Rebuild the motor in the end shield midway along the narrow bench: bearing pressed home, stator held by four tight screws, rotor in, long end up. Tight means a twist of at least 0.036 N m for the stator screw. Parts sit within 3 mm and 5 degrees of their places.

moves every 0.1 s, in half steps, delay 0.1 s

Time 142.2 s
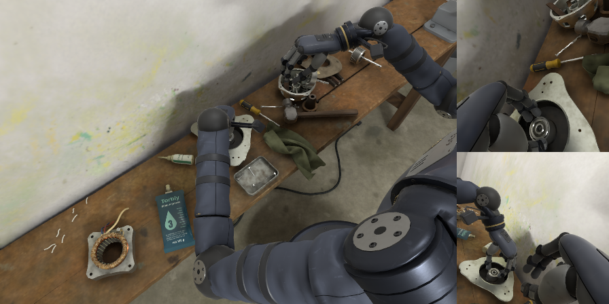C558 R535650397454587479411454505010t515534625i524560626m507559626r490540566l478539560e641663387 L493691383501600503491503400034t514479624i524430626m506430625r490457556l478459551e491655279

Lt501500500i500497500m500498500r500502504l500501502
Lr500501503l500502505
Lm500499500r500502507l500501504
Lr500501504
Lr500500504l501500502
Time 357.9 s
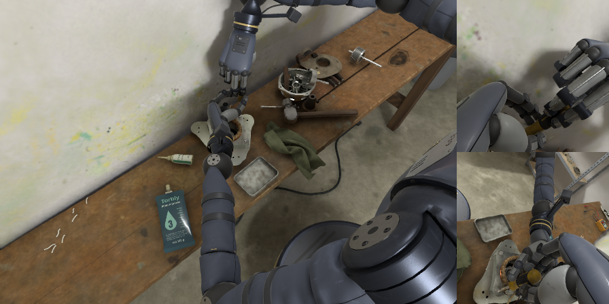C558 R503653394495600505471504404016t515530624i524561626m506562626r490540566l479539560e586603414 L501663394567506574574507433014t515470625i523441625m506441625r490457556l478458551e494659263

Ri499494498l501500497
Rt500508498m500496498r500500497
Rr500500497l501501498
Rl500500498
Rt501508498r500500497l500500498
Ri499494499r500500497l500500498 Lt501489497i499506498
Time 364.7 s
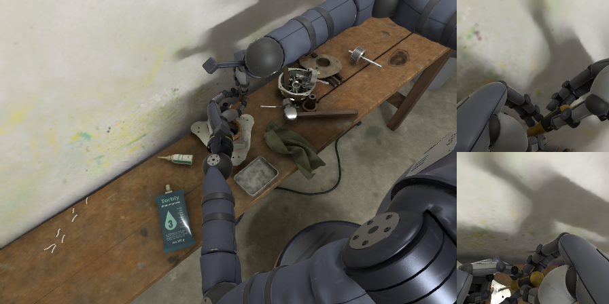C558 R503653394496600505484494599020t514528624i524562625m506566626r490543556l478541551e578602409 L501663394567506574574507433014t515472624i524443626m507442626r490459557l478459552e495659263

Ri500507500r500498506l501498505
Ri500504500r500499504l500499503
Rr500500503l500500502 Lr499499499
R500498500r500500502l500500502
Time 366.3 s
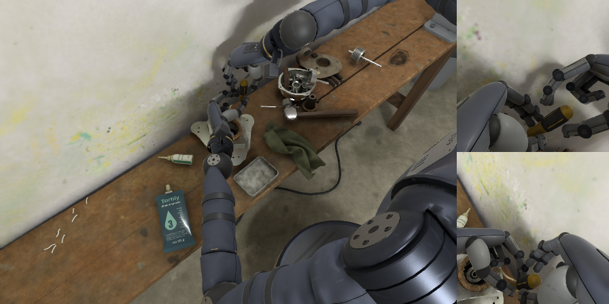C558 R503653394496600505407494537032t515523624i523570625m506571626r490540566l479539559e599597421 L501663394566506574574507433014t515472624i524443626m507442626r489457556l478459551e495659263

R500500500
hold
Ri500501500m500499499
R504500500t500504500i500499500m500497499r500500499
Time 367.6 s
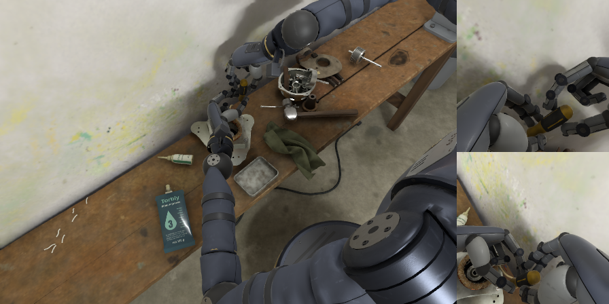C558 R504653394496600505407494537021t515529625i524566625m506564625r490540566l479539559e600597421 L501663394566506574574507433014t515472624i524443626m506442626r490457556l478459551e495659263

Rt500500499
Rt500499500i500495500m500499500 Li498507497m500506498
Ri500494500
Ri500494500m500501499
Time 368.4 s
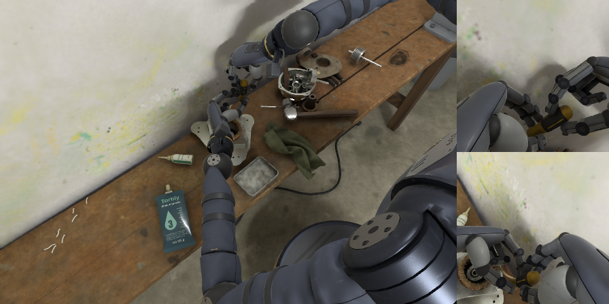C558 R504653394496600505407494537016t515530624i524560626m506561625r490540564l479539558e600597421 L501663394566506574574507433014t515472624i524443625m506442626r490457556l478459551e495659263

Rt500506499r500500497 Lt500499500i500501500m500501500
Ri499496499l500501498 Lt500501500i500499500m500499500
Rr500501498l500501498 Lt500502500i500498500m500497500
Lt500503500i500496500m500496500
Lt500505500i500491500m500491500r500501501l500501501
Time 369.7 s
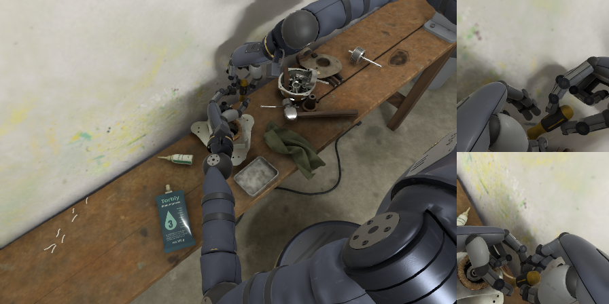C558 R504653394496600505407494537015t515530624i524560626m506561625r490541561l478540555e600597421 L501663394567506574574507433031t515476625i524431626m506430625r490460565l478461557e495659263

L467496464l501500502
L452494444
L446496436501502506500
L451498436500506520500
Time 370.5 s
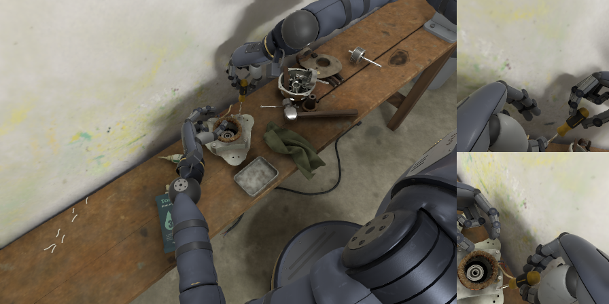C558 R504653394496600505407494537015t515530624i524560626m506561625r490541561l478540555e600597421 L485663373569522569566521427031t515476625i524431626m506431625r490460566l479461559e490651246

R495466489502492499500 L477502457497514534500
R481470476500480496500 L479504457497514534500
R470480465499468494500 L480504458497512534500
R465488463499464492500e465484484 L480504458497512534500
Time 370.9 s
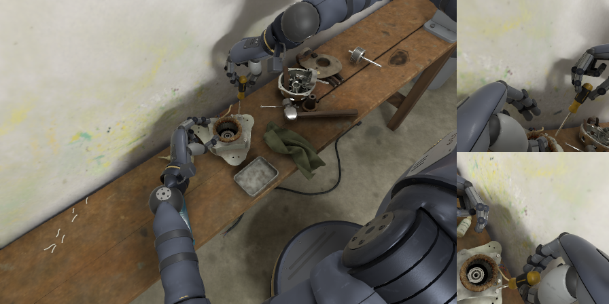C558 R501647391497600505404496527015t515530624i524560626m506561625r490541561l478540555e596593420 L481665364567541562551534421031t515476625i524431626m506431625r490460566l479461559e488646241

R466492462499464494500e468486486 L480502458497514534500
R466492460498464496500t502507499m500496499r500501499 L480502458495514535500
R467494460498464496500t502506499l500500499 L480502458495512535500
R467500460500464496500 L483506460497512534500e487472475
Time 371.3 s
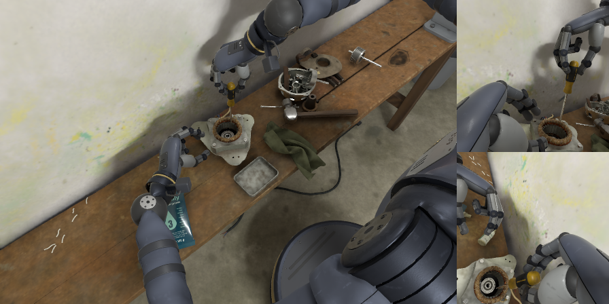C558 R494645382501600504400501501015t515530625i524560626m506560625r490541560l478540555e589592416 L476666354559559554534543416031t515476625i524431626m506431625r490460566l479461559e486640235

R466500460501464497500t500506498 L483504460497514534500
R467502460500464500500 L482502458497514534500
R471504462500466500500 L482504458497512534500
R475514467500470500500t501507498 L482504458497512534500
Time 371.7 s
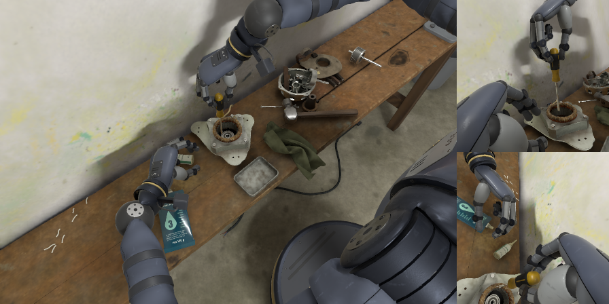C558 R487646373501600505403503474015t515529624i524560626m506560625r490542560l478540554e581594411 L472668345547574548514547413031t515476625i524431626m506431625r490460566l479461559e484634230

R481518476500476500500t501508498m500496498r499500499e475510482 L485504465497512529500
R490522487l500501499e490510491 L492502482
R497520497t500506498
Rt500506499m499497499l501500500 L500498500498500501500
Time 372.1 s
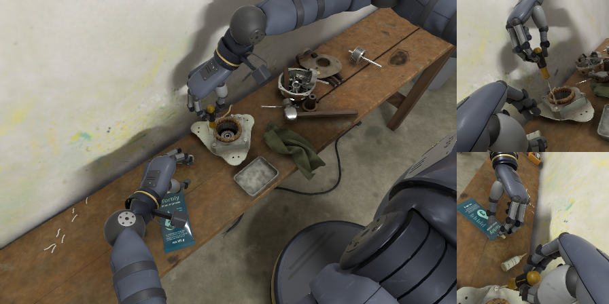C558 R483650369501600505408503461015t516530624i524560626m507560625r490542559l478541553e577597409 L469669339537582544501547412031t515476625i524431626m506431625r490460566l479461559e484632227

Ri500497499
L500500500500500500500
L500500500
R501500502500496500500
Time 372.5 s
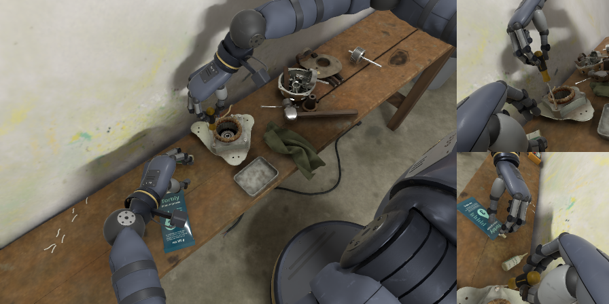C558 R483651369501600505408503461015t515530625i524560625m506560625r490542559l479540553e577597409 L469669339537582544501547412031t515476625i524431626m506431625r490460566l479461559e484631227

R498502505500486500500
R496502506500480500500
hold
hold
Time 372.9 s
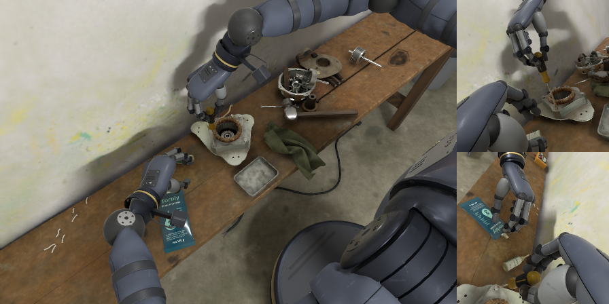C558 R483651370501600505412503452015t515530625i524560625m506560625r490542559l479540553e577599408 L469669339537582544501547412031t515476625i524431626m506431625r490460566l479461559e484631227

hold
R502500499
hold
hold
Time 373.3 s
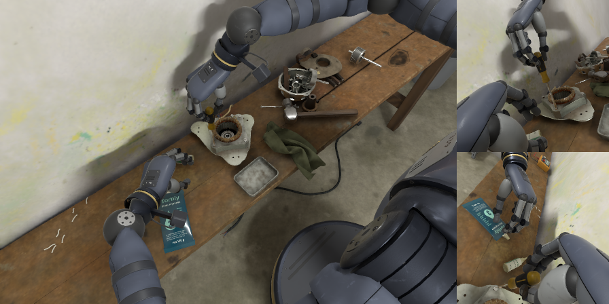C558 R483651370501600505412503452015t515530625i524560625m506560625r490542559l479540553e577599408 L469669339537582544501547412031t515476625i524431626m506431625r490460566l479461559e484631227

hold
R501500502
hold
hold
R500500500
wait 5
R499498498
hold
hold
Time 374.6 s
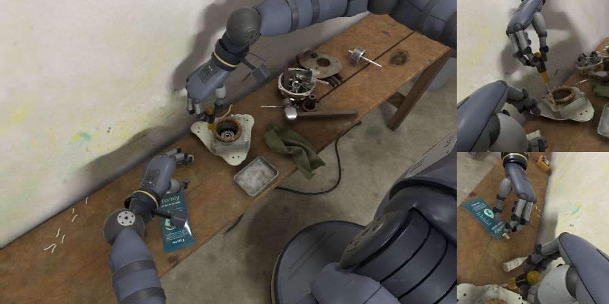C558 R483651370501600505412503452015t515530625i524560625m506560625r490542559l479540553e577599408 L469669339537582544501547412031t515476625i524431626m506431625r490460566l479461559e484631227

hold
R503500501
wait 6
R500500500
R500502500
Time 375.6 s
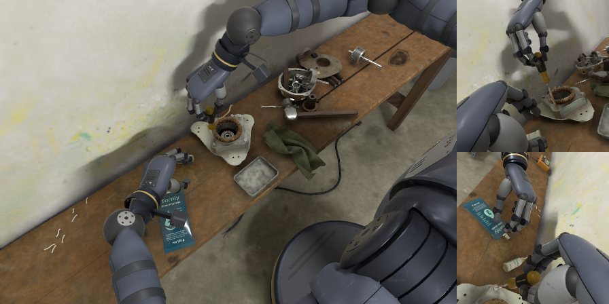C558 R483651370501600505412503452015t515530625i524560625m506560625r490542559l479540553e577599408 L469669339537582544501547412031t515476625i524431626m506431625r490460566l479461559e484631227

R500504500
R500502500
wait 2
R500498500
R500496500
hold
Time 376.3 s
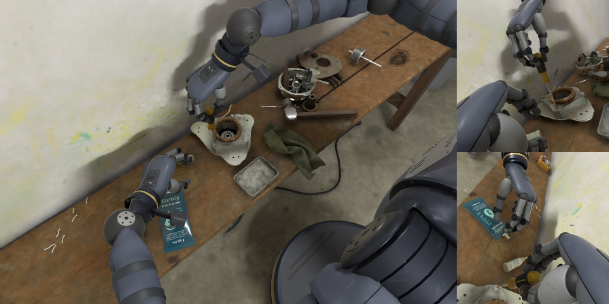C558 R483651370501600505412503452015t515530625i524560625m506560625r490542559l479540553e577599408 L469669339537582544501547412031t515476625i524431626m506431625r490460566l479461559e484631227

hold
hold
hold
R501500502
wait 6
R503498501
hold
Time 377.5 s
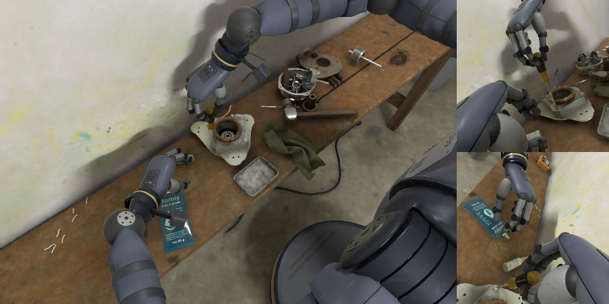C558 R483651370501600505412503452015t515530625i524560625m506560625r490542559l479540553e577599408 L469669339537582544501547412031t515476625i524431626m506431625r490460566l479461559e484631227

hold
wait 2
R499500498
hold
hold
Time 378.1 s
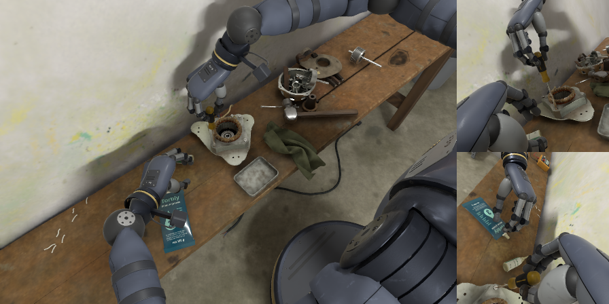C558 R483651370501600505412503452015t515530625i524560625m506560625r490542559l479540553e577599408 L469669339537582544501547412031t515476625i524431626m506431625r490460566l479461559e484631227

hold
R501500502
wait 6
R501500497
hold
hold
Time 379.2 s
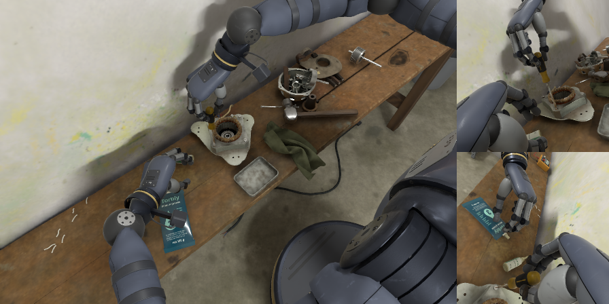C558 R483651370501600505412503452015t515530625i524560625m506560625r490542559l479540553e577600408 L469669339537582544501547412031t515476625i524431626m506431625r490460566l479461559e484631227

R500500500
hold
hold
R500502500
hold
R500502500
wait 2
R503500501
R503498501
R500498500
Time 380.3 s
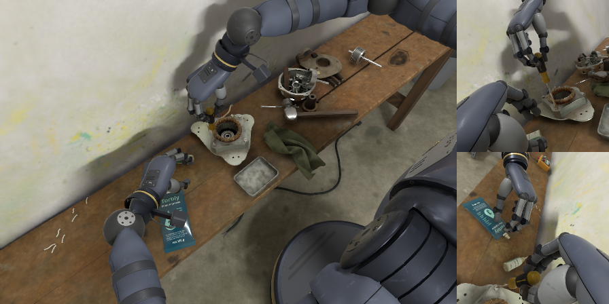C558 R483652370501600505412503452015t515530625i524560625m506560625r490542559l479540553e577600409 L469669339537582544501547412031t515476625i524431626m506431625r490460566l479461559e484631227

hold
hold
hold
R501498502500496500500
R501496502500492500500
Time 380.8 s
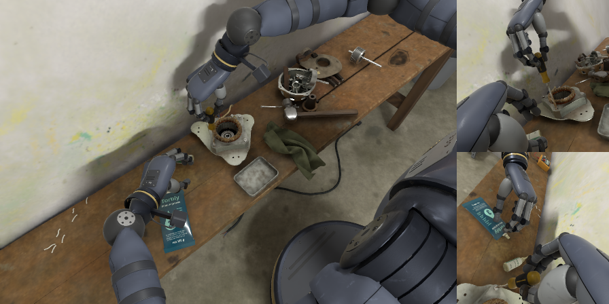C558 R483651370501600505412503452015t515530625i524560625m506560625r490542559l479540553e577600408 L469669339537582544501547412031t515476625i524431626m506431625r490460566l479461559e484631227

hold
R500498500500498500500
hold
hold
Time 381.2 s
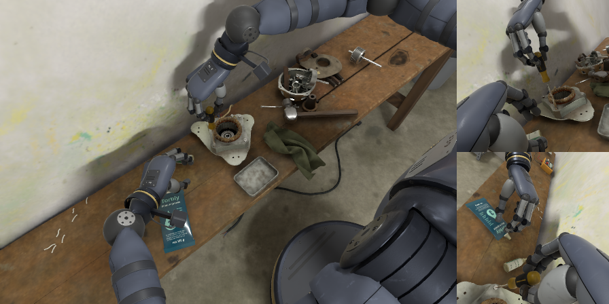C558 R483651370501600505414503449015t515530625i524560625m506560625r490542559l479540553e577600408 L469669339537582544501547412031t515476625i524431626m506431625r490460566l479461559e484631227

R500500500
hold
hold
R500500500
hold
R500500500
hold
hold
R500502500
R500504500
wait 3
R500500500
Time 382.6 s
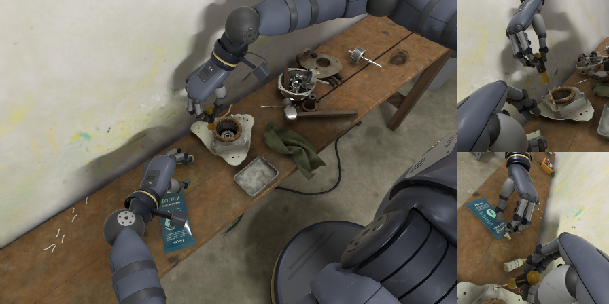C558 R483652370501600505414503449015t515530625i524559625m506560625r490542559l479540553e577600408 L469669339537582544501547412031t515476625i524431626m506431625r490460566l479461559e484631227

R500496500
hold
hold
hold
R503498501500508500500
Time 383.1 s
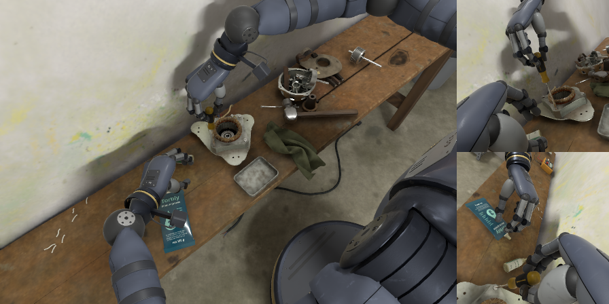C558 R483651370501600505414503449015t515530625i524559625m506560625r490542559l479540553e577600408 L469669339537582544501547412031t515476625i524431626m506431625r490460566l479461559e484631227

R503498501500514500500
R503498501500510500500e503488503
hold
R500500500
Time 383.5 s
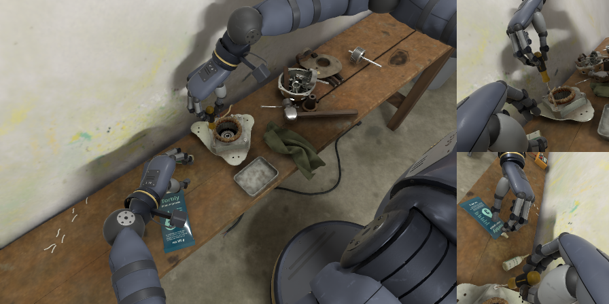C558 R483651370501600505411503455015t515530625i524560625m506560625r490542559l479540553e577598409 L469669339537582544501547412031t515476625i524431626m506431625r490460566l479461559e484631227

hold
hold
R499500498
R498500496
hold
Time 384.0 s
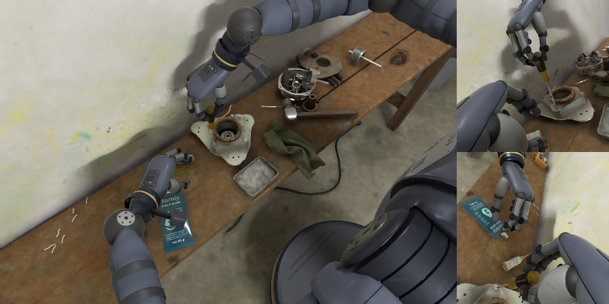C558 R483651370501600505411503455015t515530625i524560625m506560625r490542559l479540553e577599408 L469669339537582544501547412031t515476625i524431626m506431625r490460566l479461559e484631227

R500500500
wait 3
R501500502
hold
hold
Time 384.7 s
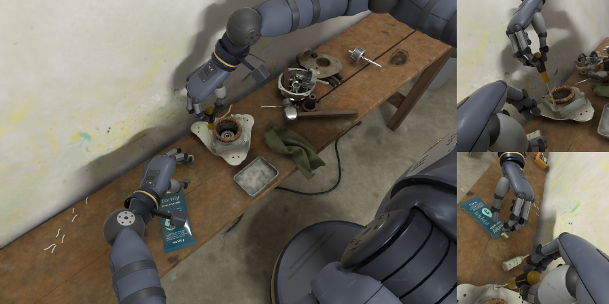C558 R483651370501600505411503455015t515530625i524560625m506560625r490542559l479540553e577599408 L469669339537582544501547412031t515476625i524431626m506431625r490460566l479461559e484631227

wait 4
R499498498
hold
hold
hold
R503500501
hold
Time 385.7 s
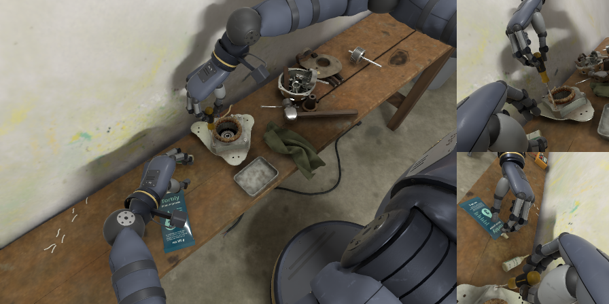C558 R482651370501600505411503455015t515530625i524560625m506560625r490542559l479540553e577599408 L469669339537582544501547412031t515476625i524431626m506431625r490460566l479461559e484631227

hold
hold
R500502500
R500504500
hold
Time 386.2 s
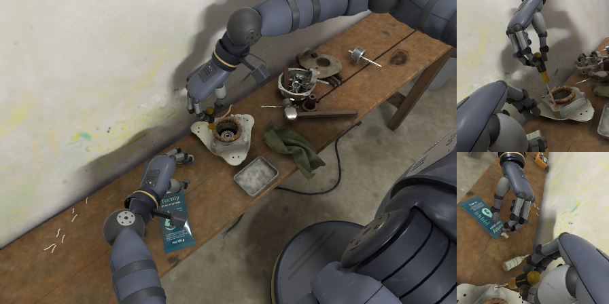C558 R483652370501600505411503455015t515530625i524559625m506560625r490542559l479540553e577599408 L469669339537582544501547412031t515476625i524431626m506431625r490460566l479461559e484631227

hold
hold
R500500500
R502496499t501507498i499497499m501497499r500500501l500500501
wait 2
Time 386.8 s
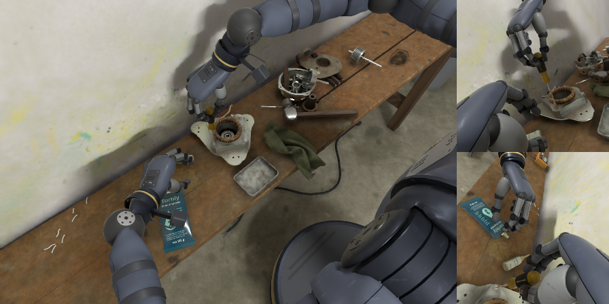C558 R483651370501600505411503455015t515530624i524560625m507560625r490542560l478540554e577599408 L469669339537582544501547412031t515476625i524431626m506431625r490460566l479461559e484631227

hold
R498498501
R496498502
R496498502
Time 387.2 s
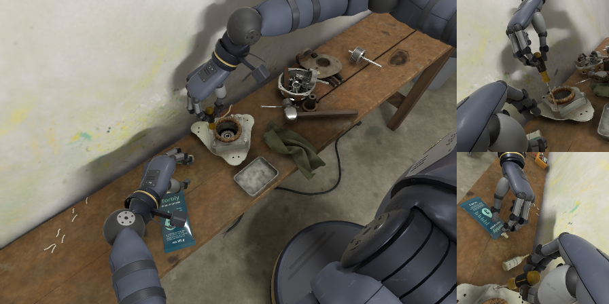C558 R482651370501600505411503455015t515530624i524560625m507560625r490542560l478540554e577599408 L469669339537582544501547412031t515476625i524431626m506431625r490460566l479461559e484631227

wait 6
R502500499
hold
R502500499
hold
hold
R500502500
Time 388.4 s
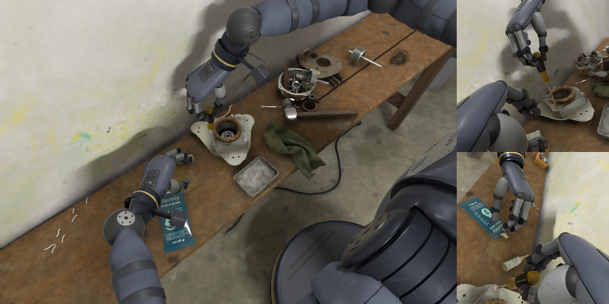C558 R482651370501600505411503455015t515530624i524560625m507560625r490542560l478540554e577599408 L469669339537582544501547412031t515476625i524431626m506431625r490460566l479461559e484631227

R500504500
hold
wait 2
R500502500t502506498
hold
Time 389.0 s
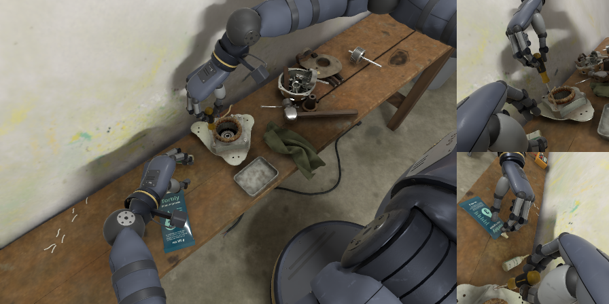C558 R482652370501600505411503455015t515530624i524560625m507560625r490542560l478540554e577599408 L469669339537582544501547412031t515476625i524431626m506431625r490460566l479461559e484631227

hold
hold
R500500500
R500496500
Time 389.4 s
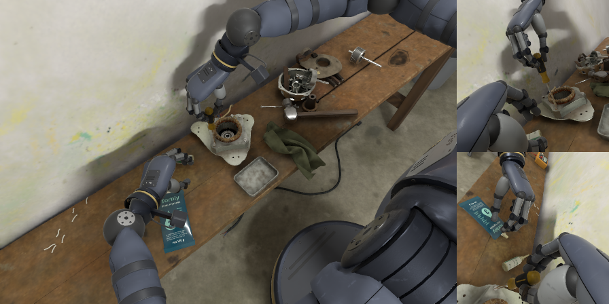C558 R482652370501600505411503455015t516529624i524560625m507560625r490542560l478540554e577599408 L469669339537582544501547412031t515476625i524431626m506431625r490460566l479461559e484631227

hold
hold
R503498501
hold
R500498500500502500500
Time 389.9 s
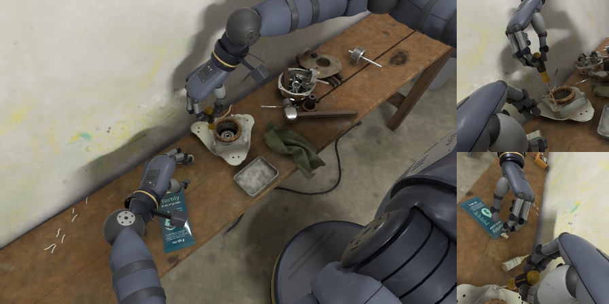C558 R482651370501600505411503455015t516529624i524560625m507560625r490542560l478540554e577599408 L469669339537582544501547412031t515476625i524431626m506431625r490460566l479461559e484631227

R497498499500508500500
R495498498500512500500
R496498500
R498498501501504502500
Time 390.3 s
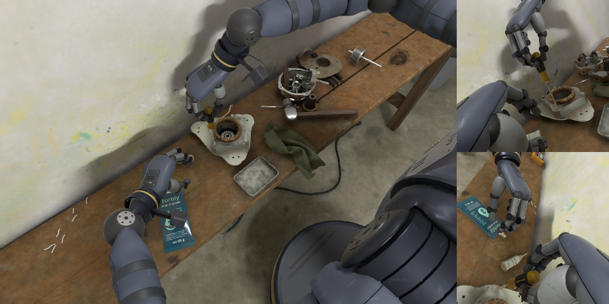C558 R482651370501600505408503460015t516529624i524560625m507560625r490542560l478540554e576598408 L469669339537582544501547412031t515476625i524431626m506431625r490460566l479461559e484631227

Rt500506499i499497499
hold
hold
hold
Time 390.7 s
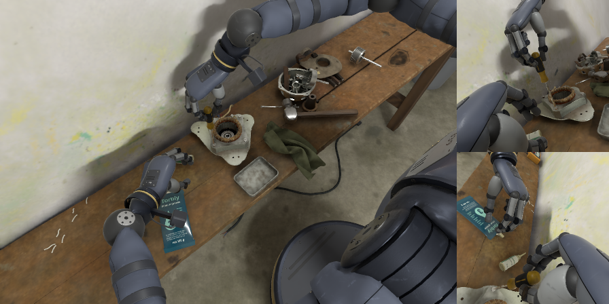C558 R482651370501600505408503461015t516529624i524560625m507560625r490542560l478540554e577598408 L469669339537582544501547412031t515476625i524431626m506431625r490460566l479461559e484631227

R502500499
hold
hold
R500500500
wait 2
R499500498
hold
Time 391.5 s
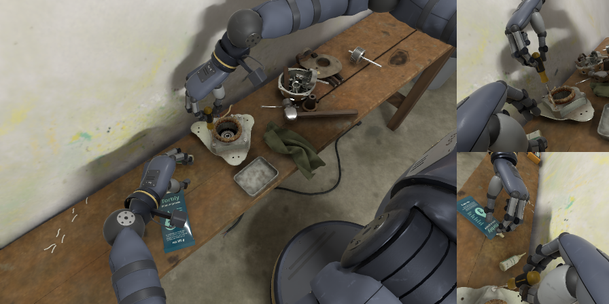C558 R482651370501600505408503461015t516529624i524560625m507560625r490542560l478540554e577598408 L469669339537582544501547412031t515476625i524431626m506431625r490460566l479461559e484631227

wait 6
R501500502
hold
hold
hold
hold
R502498499
hold
hold
Rt499506499i500498500
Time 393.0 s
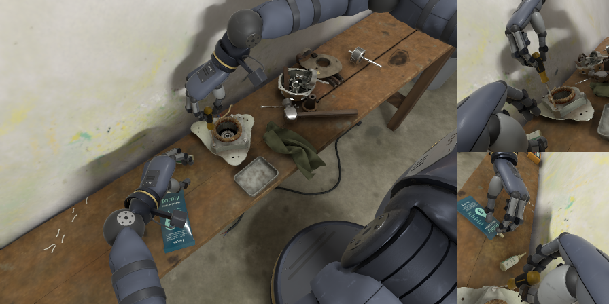C558 R482651370501600505408503461015t516529624i524560625m507560625r490542560l478540554e577598408 L469669339537582544501547412031t515476625i524431626m506431625r490460566l479461559e484631227

hold
hold
R499500498
hold
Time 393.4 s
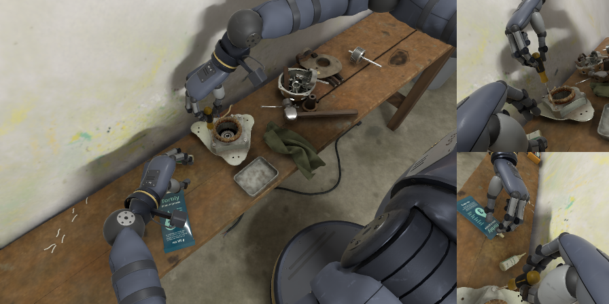C558 R482651370501600505408503461015t515530624i524560626m507560625r490542560l478540554e577598408 L469669339537582544501547412031t515476625i524431626m506431625r490460566l479461559e484631227

hold
hold
R504500498500506500500
R506498498500512500500
R504498498500510500500
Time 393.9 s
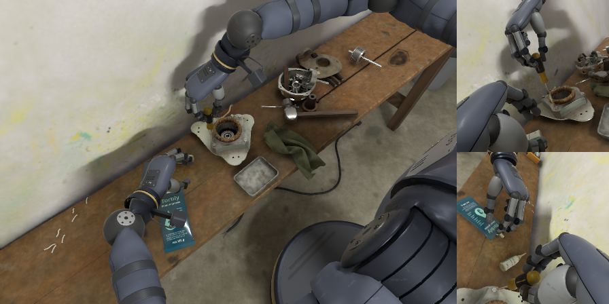C558 R482651370501600505407503464015t515530624i524560626m507560625r490542560l478540554e577598408 L469669339537582544501547412031t515476625i524431626m506431625r490460566l479461559e484631227

hold
Rt501506499m499496498
hold
hold
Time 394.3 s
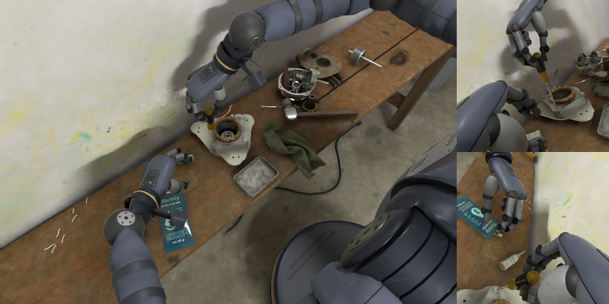C558 R482651370501600505406503467015t515530625i524560626m506560625r490542560l478540554e577597408 L469669339537582544501547412031t515476625i524431626m506431625r490460566l479461559e484631227

R502498499
hold
hold
hold
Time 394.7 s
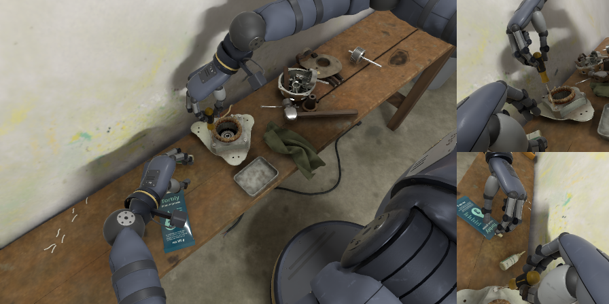C558 R482651369501600505406503467015t515530625i524560626m506560625r490542560l478540554e577597408 L469669339537582544501547412031t515476625i524431626m506431625r490460566l479461559e484631227

R503500497500484500500e500502500
R506500493500470500500
R505500496500476500500
hold
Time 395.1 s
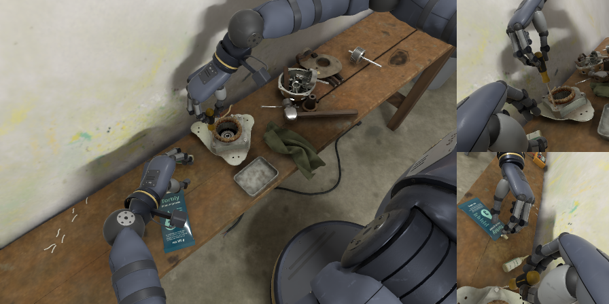C558 R483651369500600505412503453015t515530625i524560626m506560625r490542560l478540554e577598408 L469669339537582544501547412031t515476625i524431626m506431625r490460566l479461559e484631227

hold
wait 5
R503498501
hold
hold
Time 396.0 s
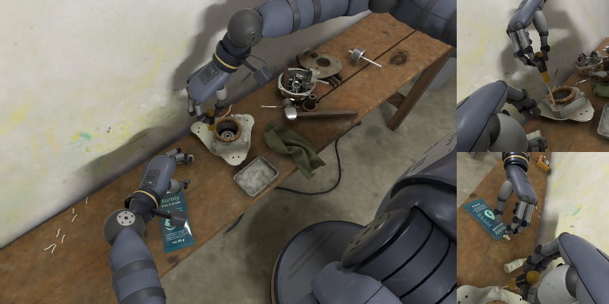C558 R483651369501600505412503453015t515530625i524560626m506560625r490542560l478540554e577599409 L469669339537582544501547412031t515476625i524431626m506431625r490460566l479461559e484631227

R500500500
hold
hold
Ri499497499m500497499
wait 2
R500502500
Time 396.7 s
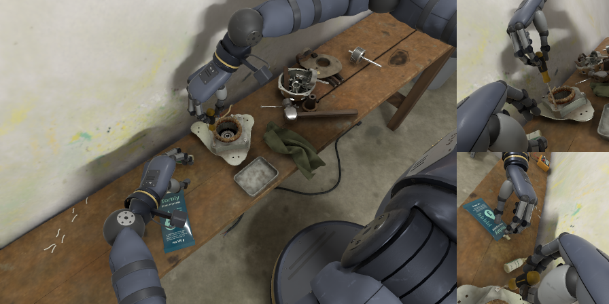C558 R483651369501600505412503453015t515530625i524560626m506560625r490542560l478540554e577599408 L469669339537582544501547412031t515476625i524431626m506431625r490460566l479461559e484631227

R500504500
R500504500
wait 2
R502502499
hold
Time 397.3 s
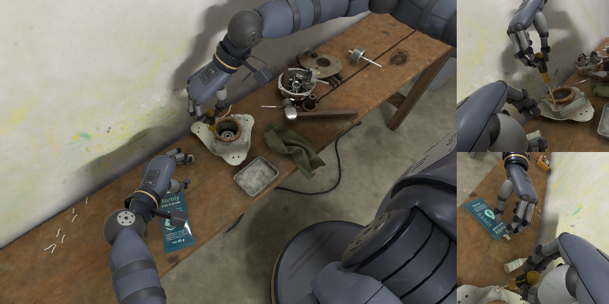C558 R483652369500600505412503453015t515530625i524560626m506560625r490542560l478540554e577599408 L469669339537582544501547412031t515476625i524431626m506431625r490460566l479461559e484631227

R501504502
hold
Rt501508498i499497499m500496498r500500499l501500499
R500502500i499496499r500500498
hold
R500500500l500501499
R500496500r500501499
